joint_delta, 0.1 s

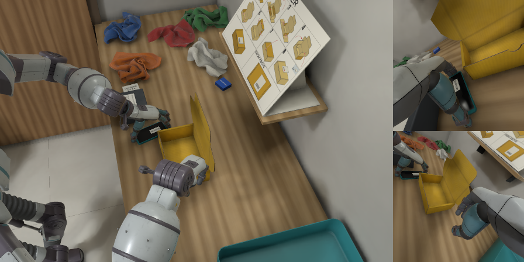R joints 74 58 -44 121 70 -70 8, 648 -192 174, 1 0 -100, 71 70 0, 34, tips 21 31 154, 30 85 154, 6 85 154. L joints 50 47 -46 132 14 -94 71, 577 187 15, 3 0 -100, -97 -25 -3, 119, tips 21 19 149, 29 -134 151, 5 -136 152. Torso joints 442. Base. Camera 501 -813 1239, 16 61 -78, 96 -26 0

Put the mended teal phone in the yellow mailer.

R501500500500500500500501t501500500i500500500m500500500 L499500499499499501500500t501494502i500506502m500504501 B500500500
